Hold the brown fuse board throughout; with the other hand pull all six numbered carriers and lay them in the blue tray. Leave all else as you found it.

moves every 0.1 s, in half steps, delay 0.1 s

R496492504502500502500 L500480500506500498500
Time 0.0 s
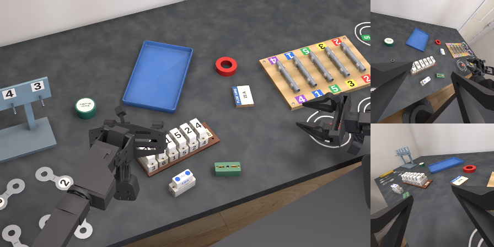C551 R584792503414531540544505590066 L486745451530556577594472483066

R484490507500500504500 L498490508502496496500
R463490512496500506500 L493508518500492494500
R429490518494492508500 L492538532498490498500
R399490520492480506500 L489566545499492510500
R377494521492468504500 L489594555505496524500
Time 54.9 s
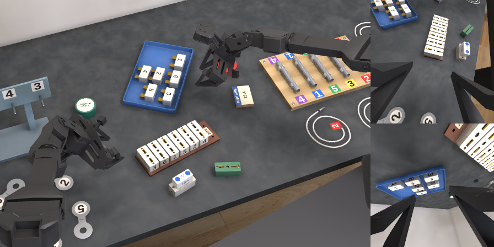C551 R518793535437577513472494404058 L466793471556575535557495418066

hold
hold
hold
hold
hold
hold
hold
hold
hold
hold
hold
hold
hold
hold
hold
hold
hold
hold
hold
hold
hold
hold
hold
hold
hold
hold
hold
hold
hold
hold
hold
hold
hold
hold
hold
hold
hold
hold
hold
hold
hold
hold
hold
hold
hold
hold
hold
hold
hold
hold
hold
hold
hold
hold
hold
hold
hold
hold
hold
hold
hold
hold
hold
hold
hold
hold
hold
L498466504
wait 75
done
